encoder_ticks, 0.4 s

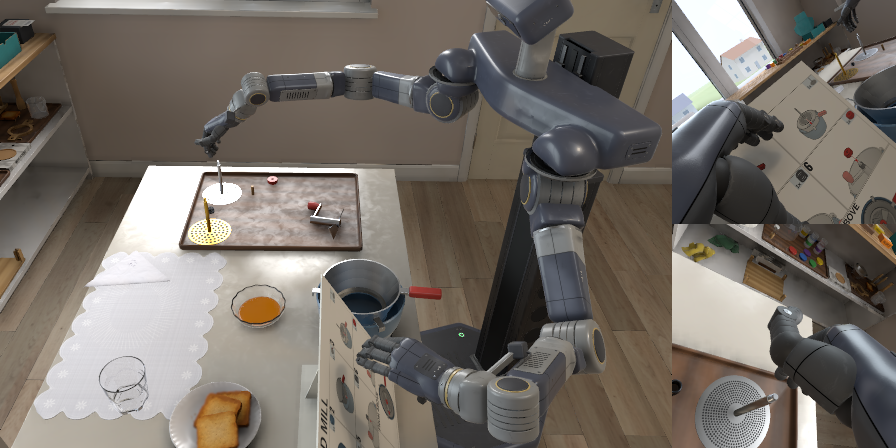R joints 57 81 -80 58 54 -63 41, 632 -499 153, 1 0 -100, 82 -58 1, 0, tips 55 91 68, 21 74 126, 4 74 125, -12 74 121, -33 75 109. L joints 69 61 -38 60 105 -104 -65, 473 407 221, 15 -48 -87, -51 72 -48, 96, tips 15 12 123, 21 -106 124, 4 -106 125, -13 -107 122, -28 -104 102. Torso joints 515. Base. Camera 771 953 992, -25 -75 -61, -95 31 2
2692,2972,1139,2711,2665,1326,2509,0,55,91,68,21,74,126,4,74,125,-12,74,121,-33,75,109,2830,2738,1614,2733,3238,869,1312,96,15,12,123,21,-106,124,4,-106,125,-13,-107,122,-28,-104,102,515,0,0,2048

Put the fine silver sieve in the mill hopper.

2667,2978,1146,2650,2665,1327,2501,0,55,91,68,21,74,126,4,74,125,-12,74,122,-33,75,109,2830,2738,1614,2733,3238,869,1312,96,15,12,123,21,-106,124,4,-106,125,-13,-107,122,-28,-104,102,515,0,0,2048
